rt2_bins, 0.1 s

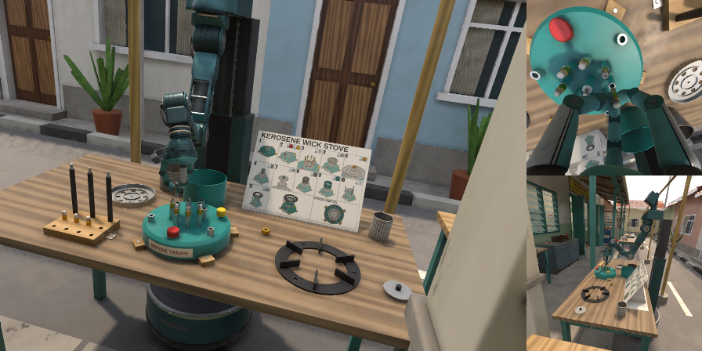R 461 118 153, -7 -8 -99, -69 -72 11, 5, tips 0 -10 150, 12 7 151, -7 4 151. Base. Camera 1309 621 595, -89 -26 -36, -32 94 12

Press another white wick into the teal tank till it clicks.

0 127 129 125 125 127 128 160 128 128 128 128 128 128 128 128 128 128 128 128
